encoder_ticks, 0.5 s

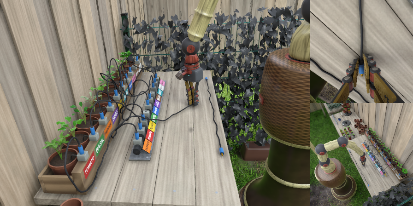R joints 7 14 63 81 -7 25 133, 496 -67 23, -5 -5 -100, 73 -68 0, 12. Torso joints 308. Base. Camera 524 1026 579, 13 -88 -45, -99 -11 -7
2123,2206,2760,2971,1967,2328,3563,12,308,0,0,2048

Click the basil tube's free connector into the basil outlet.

2180,2076,2819,3005,2372,2290,3164,0,308,0,0,2048
